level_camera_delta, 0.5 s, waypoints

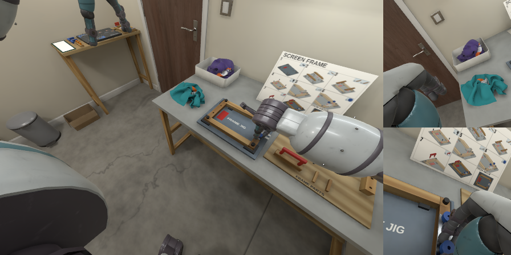R 333 537 381, -2 100 1, 84 1 54, 17, tips 21 39 153, 34 76 155, 8 77 154. L -270 155 527, 0 100 0, -46 0 -89, 119, tips 21 13 152, 30 -130 154, 6 -130 154. Base. Camera 601, 0 78 62, 100 0 0

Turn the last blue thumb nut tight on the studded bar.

R499501501498537498505t501498500i500504500m500503500 L500500500500500500500 B500500500
